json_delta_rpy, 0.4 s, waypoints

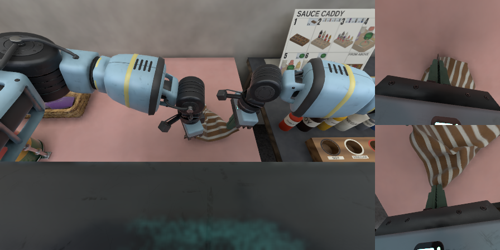R 422 -158 882, -1 17 -98, 100 2 0, 2. L 393 -5 867, 0 1 -100, 94 33 1, 2. Base. Head 0 60. Camera 151 0 1354, 50 0 -87, 0 -100 0

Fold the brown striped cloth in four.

{"right": {"position": {"x": -13.1, "y": 5.3, "z": 29.6}, "rotation": {"roll": -6.4, "pitch": -0.1, "yaw": 0.4}, "grip": 0.02}, "left": {"position": {"x": 0.8, "y": 25.0, "z": 26.7}, "rotation": {"roll": -0.1, "pitch": -0.1, "yaw": -9.1}, "grip": 0.03}, "base": {"forward": -0.1, "left": 0.0, "turn_left": 0.0}}
